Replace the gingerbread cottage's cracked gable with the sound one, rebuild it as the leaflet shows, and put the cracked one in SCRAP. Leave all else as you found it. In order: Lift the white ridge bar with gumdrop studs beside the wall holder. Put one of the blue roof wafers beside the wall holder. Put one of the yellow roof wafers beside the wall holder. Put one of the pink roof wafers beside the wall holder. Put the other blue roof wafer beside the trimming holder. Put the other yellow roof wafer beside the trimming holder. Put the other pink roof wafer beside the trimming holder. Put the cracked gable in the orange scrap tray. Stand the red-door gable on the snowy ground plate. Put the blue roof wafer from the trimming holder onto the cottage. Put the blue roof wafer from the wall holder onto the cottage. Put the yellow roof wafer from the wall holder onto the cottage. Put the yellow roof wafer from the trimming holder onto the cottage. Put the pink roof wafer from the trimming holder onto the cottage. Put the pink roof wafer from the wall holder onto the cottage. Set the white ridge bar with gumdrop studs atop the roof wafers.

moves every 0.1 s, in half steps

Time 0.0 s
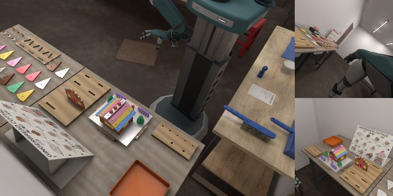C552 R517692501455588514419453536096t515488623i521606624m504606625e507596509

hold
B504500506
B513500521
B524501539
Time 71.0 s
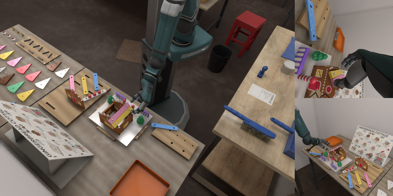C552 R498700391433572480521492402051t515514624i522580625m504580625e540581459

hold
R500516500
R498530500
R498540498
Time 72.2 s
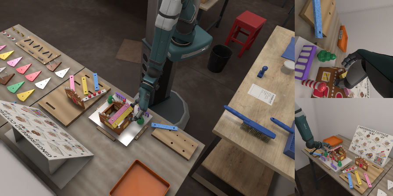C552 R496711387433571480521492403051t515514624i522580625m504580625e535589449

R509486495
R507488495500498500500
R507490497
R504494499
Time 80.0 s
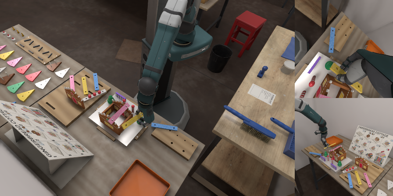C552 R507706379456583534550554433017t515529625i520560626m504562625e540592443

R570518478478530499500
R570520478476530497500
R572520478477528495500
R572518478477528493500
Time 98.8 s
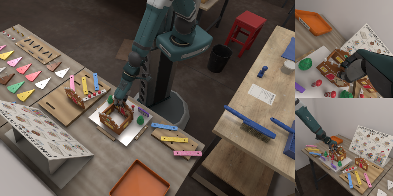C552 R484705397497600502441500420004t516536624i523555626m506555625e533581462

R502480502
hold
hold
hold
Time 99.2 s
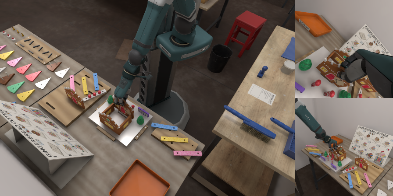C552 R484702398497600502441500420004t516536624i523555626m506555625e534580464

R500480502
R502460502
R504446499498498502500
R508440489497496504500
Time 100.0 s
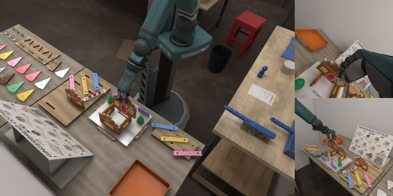C552 R488681385488599489448485416004t516536624i523555626m506555625e543574471

R533462410474486514500
R536468408472486514500
R538480407470486514500
R536492404470486514500
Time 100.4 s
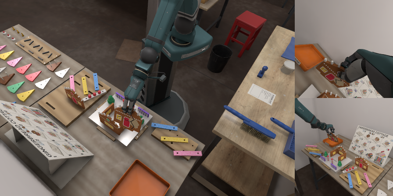C552 R495675365480593468459463417004t516536624i523555626m506555625e544576466

R536508404468486513500
R536520404468488513500
R535536410470488512500
R533550414470490510500
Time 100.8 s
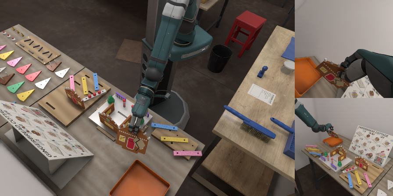C552 R501680345476582448471443424004t516536624i523555626m506555625e542585451

R530564421473492508500
R527574427475492506500
R527578429475492506500
R524578431475492506500
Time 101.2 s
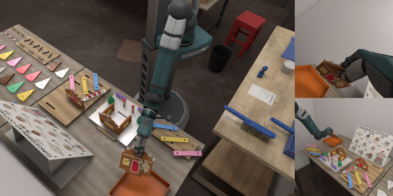C552 R506692330475571434477430432004t516536624i523555626m506555625e539603433

R523576437477494507500
R521570442479494505500
R517554454483496504500
R513538469488496502500
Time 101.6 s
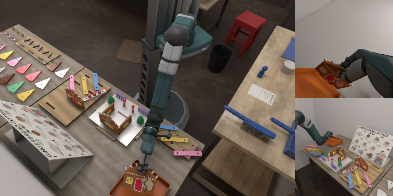C552 R510707317476559423483420443004t516536624i523555626m506555625e538623422

R506520487492498501500
hold
hold
hold
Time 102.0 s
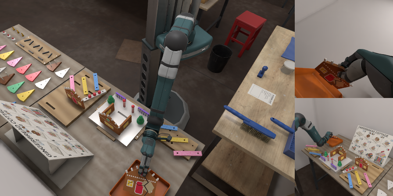C552 R511708316476558422484418445004t516536624i523555626m506555625e538627420

R497510490
R495520479
R494526475
R493526477
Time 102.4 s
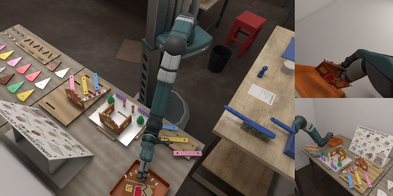C552 R510712312476558422484418445004t516536624i523555626m506555625e538633419

R495524479
R497522481
R498520488
R499516496t501511496i499493497m500496498
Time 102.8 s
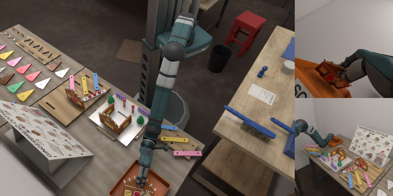C552 R509717308476558422484418445004t516536624i523555626m506555625e538640417

R500510502504500499500t500504499i500498499m500499499
R500508502508500497500t500499500i500501500m500501500
R500504502508500497500t500497500i500503500m500503500
Rt500495500i500505500m500504500
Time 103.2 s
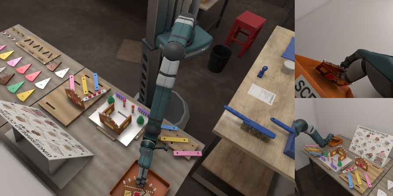C552 R509719308477562425482421441009t515533624i524557626m507557625e538639417

R502502502504500499500t500483500i499518500m500517500
R502504502506500499500t500479500i500518500m500517500
R500502500506500499500t500481499
R500502500504500499500t500488499
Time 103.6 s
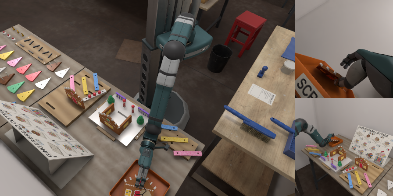C552 R509720309478565427482424438048t515512624i524575626m507574625e538638417

R500502502504500499500t500494499
R500504502506500499500t500503500
R500502500504500499500t500507501
Rt500508501
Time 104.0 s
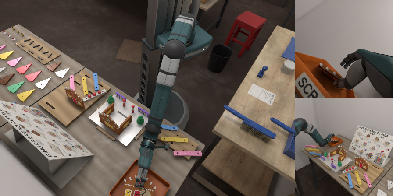C552 R509720309478567429481426436047t515513624i524575626m507575625e538637418

hold
hold
hold
R505498519
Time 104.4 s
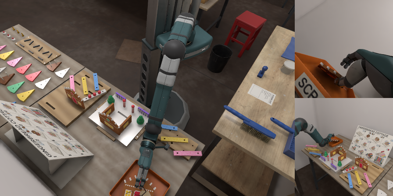C552 R509720309478567429481426436044t515516624i524575626m507575625e538637418

R511494538
R513488548
R513484550502500498500
R513468550507500497500
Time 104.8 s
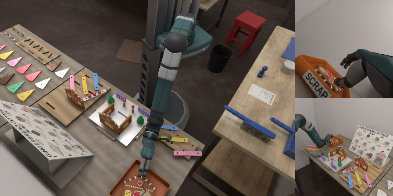C552 R512718319479568430480426435044t515516624i524575626m507575625e538629420

R507448551510502497500t500506500i500494500m500495500
R485440550519504495500t500510500
R457444548527508492500t500505500i500494500m500495500
R431456544532512490500t500504500i500496500m500496500
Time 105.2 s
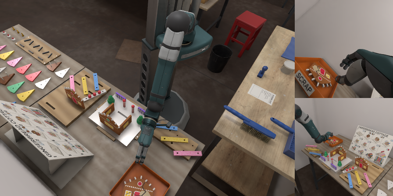C552 R507706330479578441474438426031t515524625i524569626m507570625e538611428

R415466540534514489500m500498500
R408472537534516487500t500508498i499496499m500496499
R405472539532516487500t500503499i500498499m500498499
R405472539532516487500t499500500i500501500m500499500
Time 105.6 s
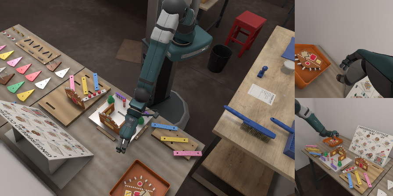C552 R488701339482592464460460418022t515528623i524565625m507566624e533601437

R405472539531516484500t500498501m500501501
R403474538531516484500
R403476538531516484500
R407478539529516482500
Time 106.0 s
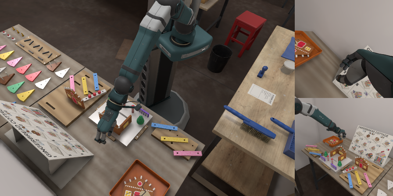C552 R471697347489598484449481416026t515527624i524568625m507567626e527599442

R414480536527514484500
R433482529520510487500
R454488522513506492500
R476494511507504497500
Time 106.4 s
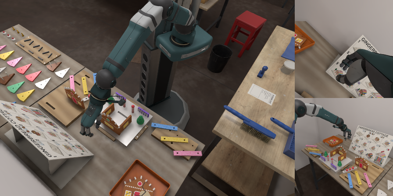C552 R457693354499600500441499419026t515527624i524568625m507567626e521603443

R491498505
hold
R498500502500500500500
hold
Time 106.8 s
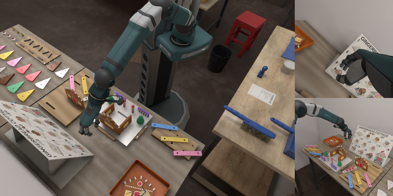C552 R456693354499600501440500420026t515527624i524568625m507567626e520604443

B499500500
B494500500
B483500501
B470500504
